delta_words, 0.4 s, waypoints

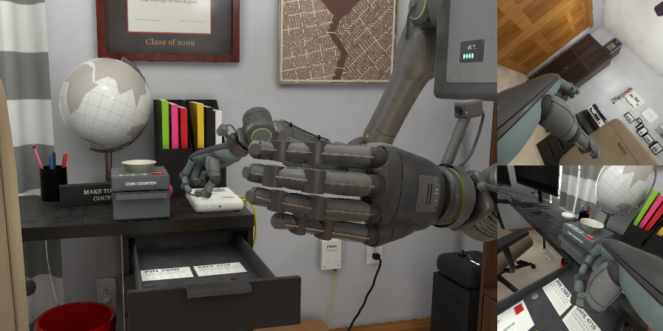R -141 282 1319, -36 92 -17, -68 -13 72, 8, tips 21 36 128, 22 72 130, 8 53 77, -12 50 70, -25 49 63. L 32 74 523, -96 -8 28, 27 14 95, 114, tips 18 13 147, 25 -124 148, 5 -124 149, -15 -125 145, -33 -123 122. Camera 482, 0 15 99, 100 0 0

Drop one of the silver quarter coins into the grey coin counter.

R left 50 up 75 away 44 tipnear 6 cw 17 tipleft 9 close 8t501504498i501496498m500500500r500500499l501500500 L tipaway 0
